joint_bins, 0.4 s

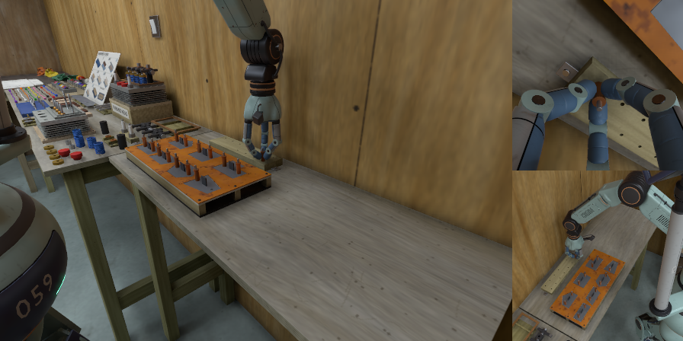R joints -46 47 86 -8 41 -89, 376 416 11, 0 0 -100, -77 64 0, 7, tips 0 -10 147, 11 6 147, -11 7 147. Torso joints 279. Base. Camera 343 -292 289, 2 91 -42, 100 -3 -2

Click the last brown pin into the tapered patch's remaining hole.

128 124 129 128 131 128 15 128 142 119 112 119 115 146 117 115 128 128 128 128
